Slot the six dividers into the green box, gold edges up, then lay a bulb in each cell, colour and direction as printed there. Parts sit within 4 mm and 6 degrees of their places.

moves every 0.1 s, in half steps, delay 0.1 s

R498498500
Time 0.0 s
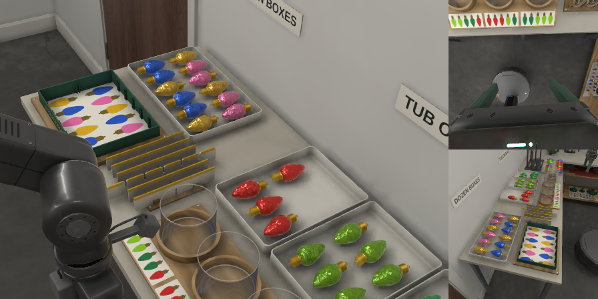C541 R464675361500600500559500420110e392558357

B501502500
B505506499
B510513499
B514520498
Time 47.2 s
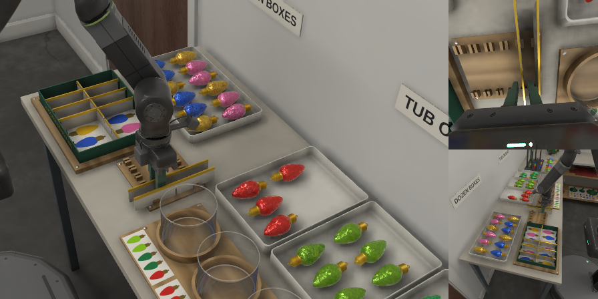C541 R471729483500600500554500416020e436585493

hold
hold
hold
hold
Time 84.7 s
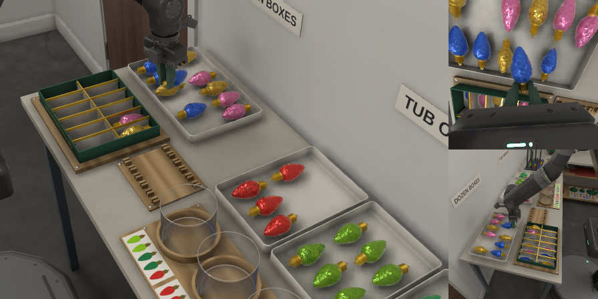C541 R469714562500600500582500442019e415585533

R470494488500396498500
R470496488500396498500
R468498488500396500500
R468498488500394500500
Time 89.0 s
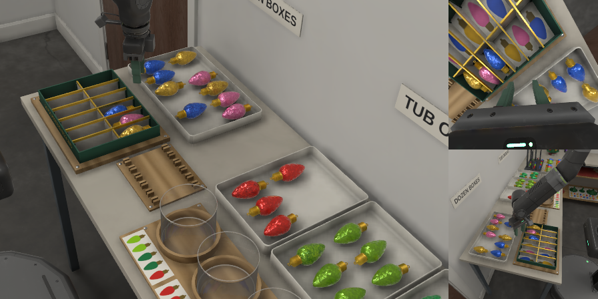C541 R452712569500600500516500599038e404580537

R527498569502606500500
R527500569502604500500
R525498569500604500500
R525498569500606500500
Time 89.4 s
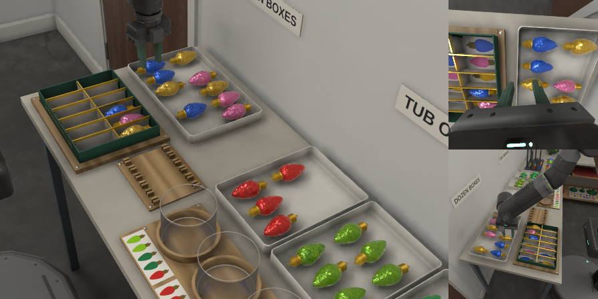C541 R458711584500600500581500558038e406587544

R527498569502606500500
R527500569502604500500
R525502569500604500500
R525506567500604500500
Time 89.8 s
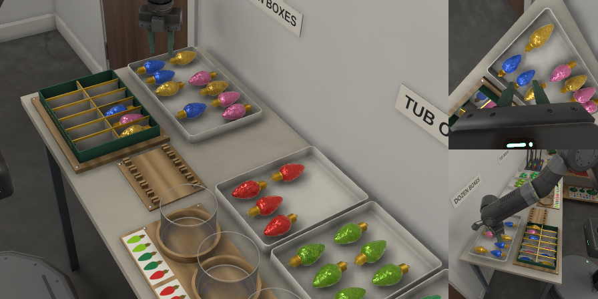C541 R464711600500600500599500483038e409596551

R524512563502600500500
R520522548502578500500
R512530533500552500500
R506530515500526500500
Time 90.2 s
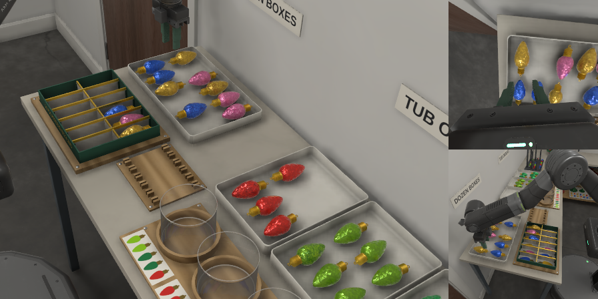C541 R469715613500600500564500423038e411609558

R500524502502508500500
R499514496
R500506498
R500502498
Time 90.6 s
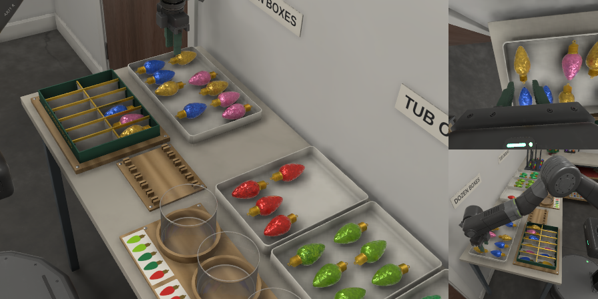C541 R470720616500600500554500416038e412614560

hold
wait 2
R500498498
R500500498
R500512498
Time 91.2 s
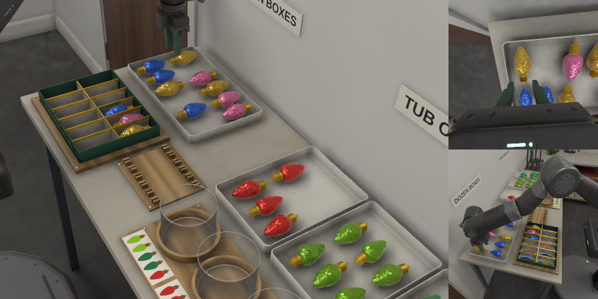C541 R470721616500600500555500416038e412614560

R500524498500502500500
R500530498
R500530498
R499526496
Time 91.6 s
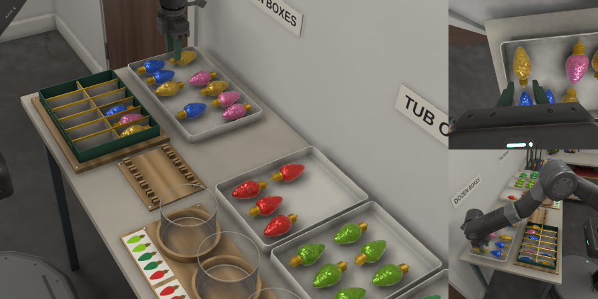C541 R470725616500600500554500416038e413617561

R500520498
R500510498
hold
hold
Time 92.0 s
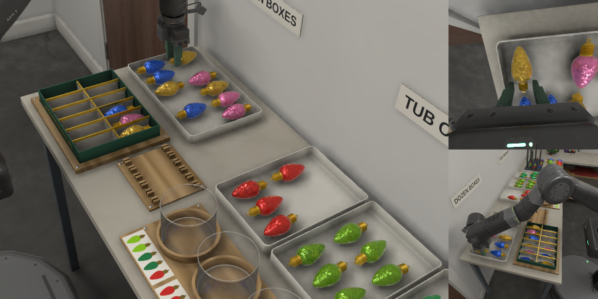C541 R470730616500600500554500416038e414620562

R500498498500500500479
hold
hold
hold
hold
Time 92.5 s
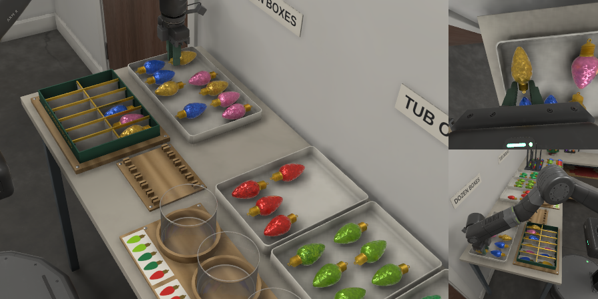C541 R470730616500600500554500416019e414621562

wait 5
R499496496
hold
hold
hold
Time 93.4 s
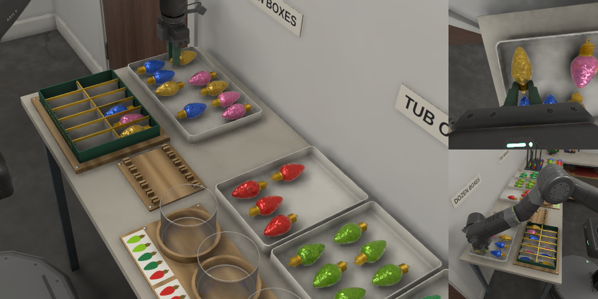C541 R470730616500600500554500416019e414620562

R500484498
R500466498
R497448496
R495438493
R483440476
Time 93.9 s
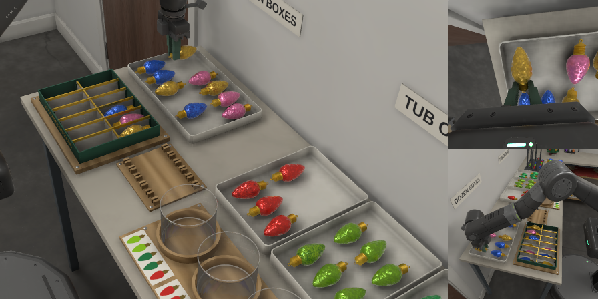C541 R470724616500600500554500416019e413616561

R468450454
R448466428
R433480408
R426490395
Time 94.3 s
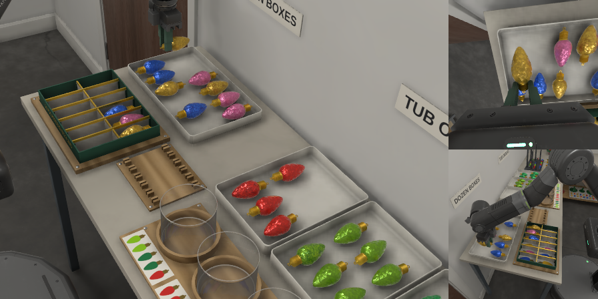C541 R465714609500600500554500416019e408601554

R423494391
R423498391
R423500393
R426500397
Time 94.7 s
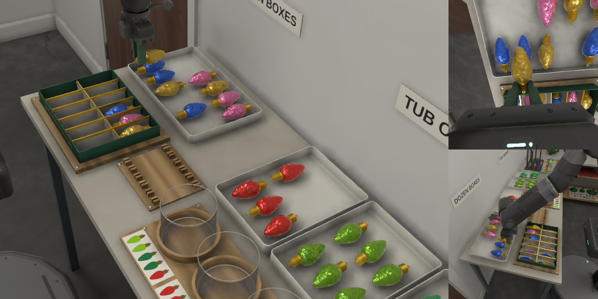C541 R447712584500600501554500416019e401584544

R431502404
R441506417
R450510430
R465516450
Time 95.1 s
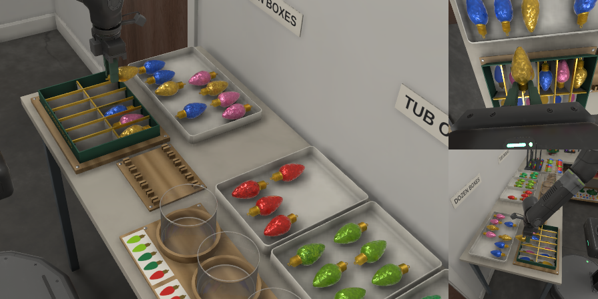C541 R432713563500600500554500416019e395574536

R477520467
R490514483
hold
hold
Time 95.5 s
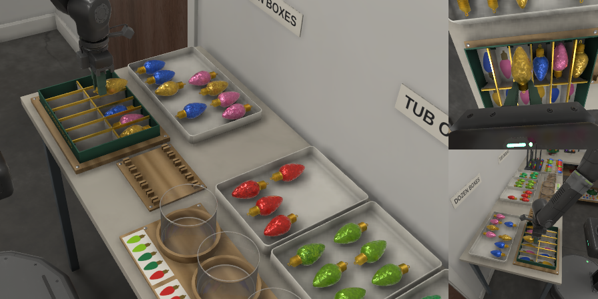C541 R427717556500600500554500416019e394574536

hold
R498512500
R498526500
R500536500
R500538498
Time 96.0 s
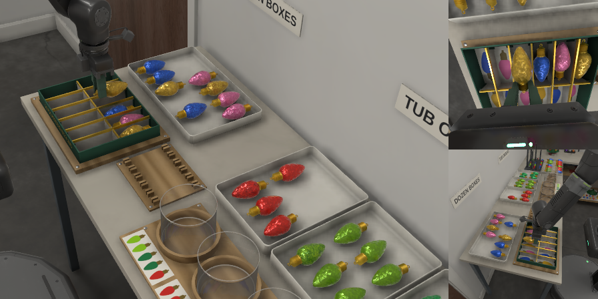C541 R427720556500600500554500416019e396576538

R500534498
R500528498
R500524498
R498518498500500498503
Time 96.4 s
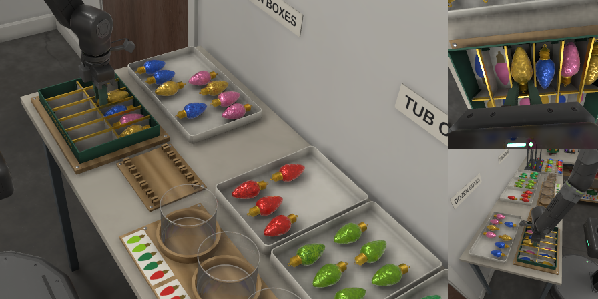C541 R427727556500600500554500416019e399582543

R498508498
hold
hold
hold
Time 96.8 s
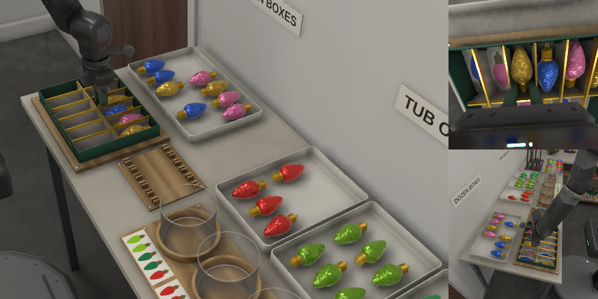C541 R427730556500600500554500416022e400584545

hold
R500484498
R500468498
R500452498
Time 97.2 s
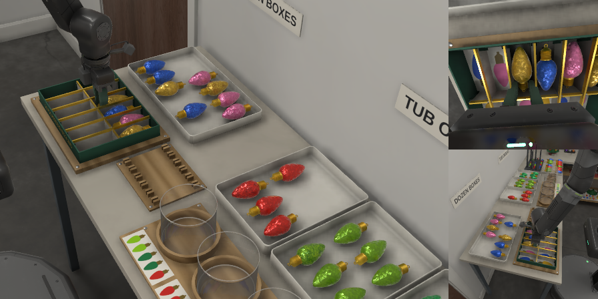C541 R427728556500600500554500416022e399583544

R502442500
R519440510
R541446523500500500516
R568460540
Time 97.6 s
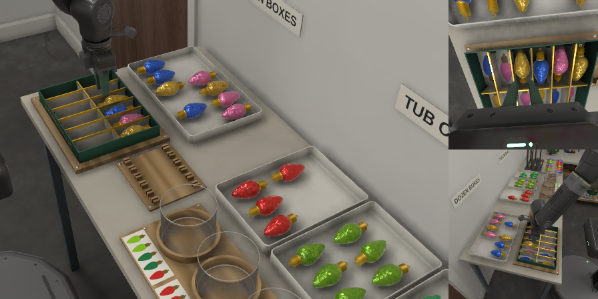C541 R430716558500600500554500416022e395575536

R587474551
R598488558
R601494559
R603498559502500500500
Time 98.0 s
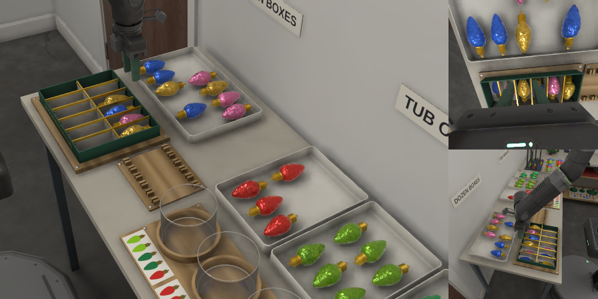C541 R449711569500600499554499416038e401578536

R603498559
R603498561
R603500561
R600500557
